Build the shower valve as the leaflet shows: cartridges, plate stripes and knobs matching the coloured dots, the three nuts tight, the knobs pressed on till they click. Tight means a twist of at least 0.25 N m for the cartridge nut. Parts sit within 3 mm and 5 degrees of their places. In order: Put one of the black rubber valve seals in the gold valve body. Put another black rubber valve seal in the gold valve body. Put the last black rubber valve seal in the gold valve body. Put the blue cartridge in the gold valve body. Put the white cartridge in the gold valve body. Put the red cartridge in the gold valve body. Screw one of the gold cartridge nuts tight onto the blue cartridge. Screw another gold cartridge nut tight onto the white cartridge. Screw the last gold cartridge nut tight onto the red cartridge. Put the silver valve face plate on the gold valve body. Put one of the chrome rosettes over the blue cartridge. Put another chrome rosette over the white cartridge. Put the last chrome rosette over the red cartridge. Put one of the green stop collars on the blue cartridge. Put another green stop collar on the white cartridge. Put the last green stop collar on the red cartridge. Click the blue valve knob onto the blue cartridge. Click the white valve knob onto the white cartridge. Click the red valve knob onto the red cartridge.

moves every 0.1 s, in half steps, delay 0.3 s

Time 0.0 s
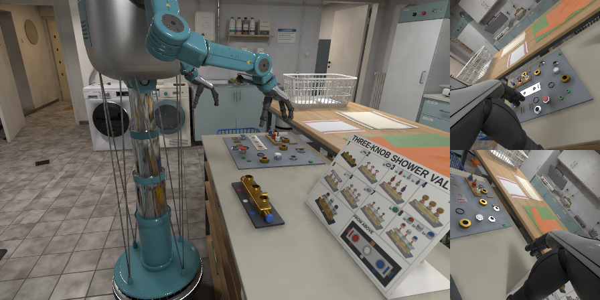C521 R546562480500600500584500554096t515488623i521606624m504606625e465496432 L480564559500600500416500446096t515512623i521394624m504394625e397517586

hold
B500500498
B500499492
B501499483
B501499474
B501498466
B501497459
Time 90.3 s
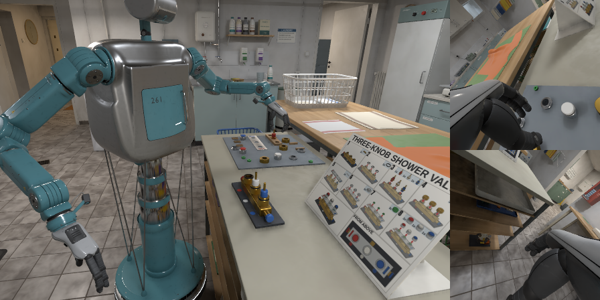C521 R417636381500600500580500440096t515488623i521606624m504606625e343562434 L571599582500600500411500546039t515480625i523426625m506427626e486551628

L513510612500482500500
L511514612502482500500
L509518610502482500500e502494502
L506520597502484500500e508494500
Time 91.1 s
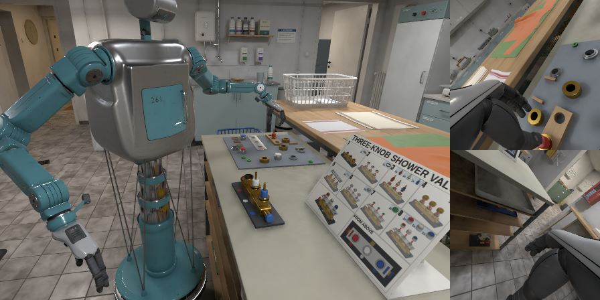C521 R417636381500600500580500440096t515488623i521606624m504606625e343562434 L576605631500600500402500521039t515480625i523426625m506427626e482551629

L500504500
hold
hold
L502508500
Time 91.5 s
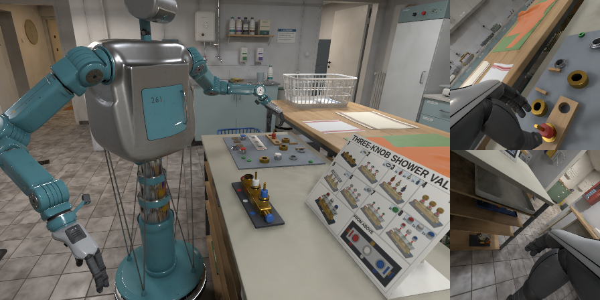C521 R417636381500600500580500440096t515488623i521606624m504606625e343562434 L576608635500600500402500518039t515480625i523426625m506427626e483552628

L502516500
L502530502
L500542502
L500548500
L500546500
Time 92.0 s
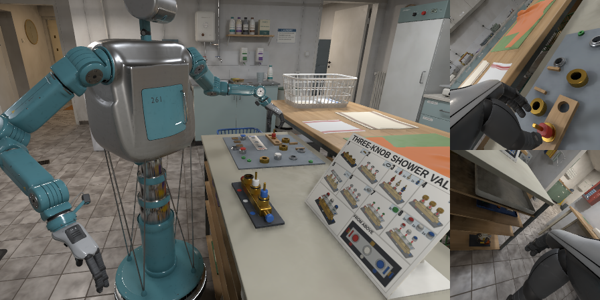C521 R417636381500600500580500440096t515488623i521606624m504606625e343562434 L576611635500600501402500518039t515480625i523426625m506427626e484552628

L500536500
L500524500
hold
hold
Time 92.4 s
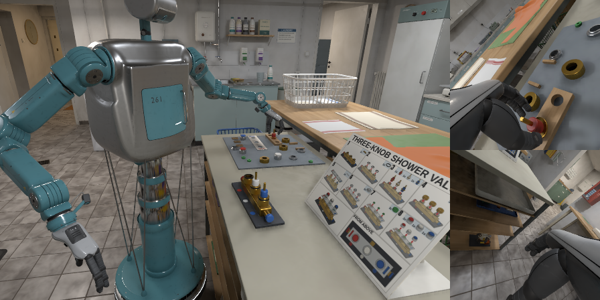C521 R417636381500600500580500440096t515488623i521606624m504606625e343562434 L576619635500600501402500518039t515480625i523426625m506427626e486556625

hold
Lt500494500i500504501m500506500
Li500504501
Lt500494500i500505500m500506500
Lt500495500i500507500m500506500
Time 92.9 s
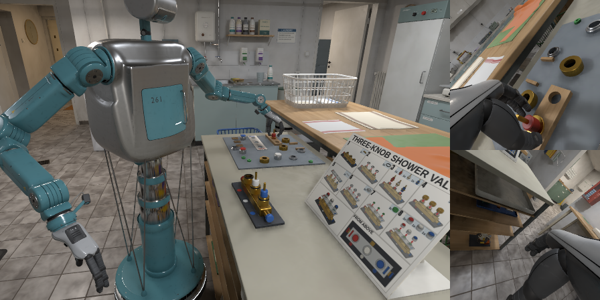C521 R417636381500600500580500440096t515488623i521606624m504606625e343562434 L576622635500600501402500518038t515480625i523427625m506427626e486557624

Lt499495500i500507500m500506500
Lt499495500i500507500m500506500
Lt500499499i500507499m500506499
Lt500498499i500503499m500502499
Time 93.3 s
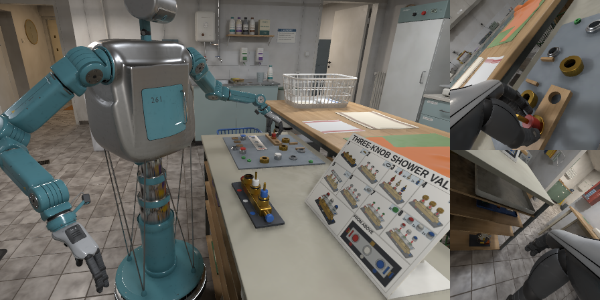C521 R417636381500600500580500440096t515488623i521606624m504606625e343562434 L576622635500600501402500518023t516472625i524434626m506435626e486557624

Lt501491498i500503499m500502499
Lt501485496i499504498m500504498
Lt501483495i499506498m500506497
Lt501485496i499507498m500507497
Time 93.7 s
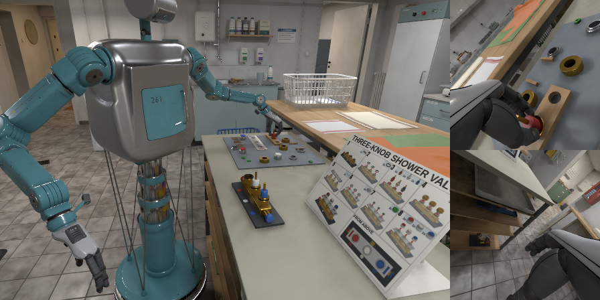C521 R417636381500600500580500440096t515488623i521606624m504606625e343562434 L576622635500600501402500518019t515473625i524439626m506439626e486557624

L500490500
L500472500
L499458492498502500500m499507497
L497454476498506500500
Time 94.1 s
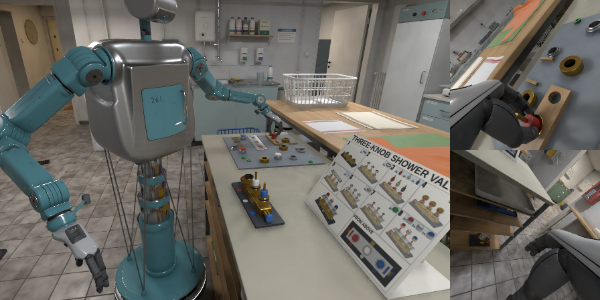C521 R417636381500600500580500440096t515488623i521606624m504606625e343562434 L576622635500600501402500518017t515470624i524438626m507438626e486557624

L495460450500512500500
L491468422500518500500
L487476401500522500500e485494509
L485480391500524500500e491494506
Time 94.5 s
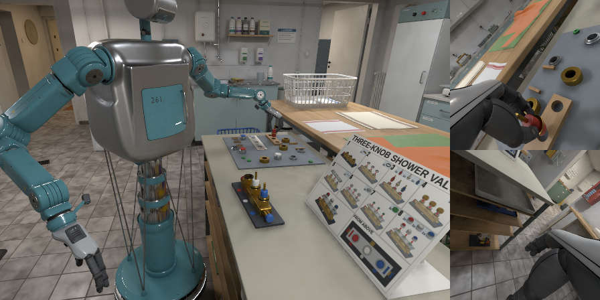C521 R417636381500600500580500440096t515488623i521606624m504606625e343562434 L576615633500600500402500520017t515470624i524438626m506438625e484554626

L483482389498526500500e496496503
L481484388498526500500
L479488388498526500500
L477488388498526500500
